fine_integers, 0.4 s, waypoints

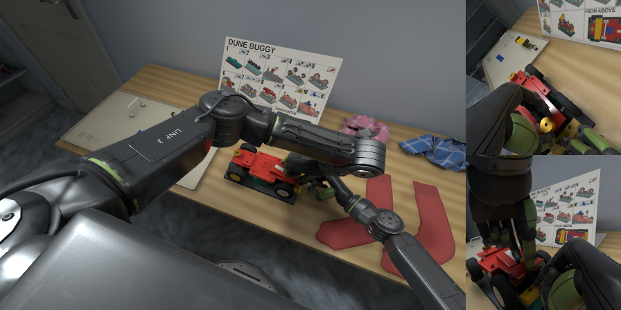R 441 -62 64, -5 85 -52, 89 28 37, 0, tips 21 44 80, 18 42 122, 6 43 75, -10 40 66, -22 39 60. L 440 -36 99, -1 0 -100, -32 -95 1, 19, tips 14 -29 124, 23 -64 125, 6 -63 124, -10 -40 65, -21 -39 58. Base. Head 22 55. Camera 89 26 625, 53 22 -82, 38 -93 0
44116,-6233,6356,-11955,-20205,-10925,0,2086,4428,8038,1845,4186,12195,569,4310,7461,-979,4025,6623,-2240,3895,5960,44029,-3602,9925,30967,-5039,-171,1913,1388,-2933,12391,2346,-6361,12466,639,-6330,12430,-974,-4028,6453,-2131,-3913,5803,0,0,0,3885,9547

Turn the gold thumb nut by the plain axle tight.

44042,-6527,5770,-12048,-20255,-10823,0,2091,4375,7974,1927,3580,11885,592,4356,7492,-977,4026,6614,-2239,3896,5952,44295,-3600,9849,26532,-16745,-97,225,1604,-4235,12016,2260,-5935,12308,639,-5965,12272,-968,-4016,6013,-2056,-3957,5459,-2,-8,-3,3878,9545
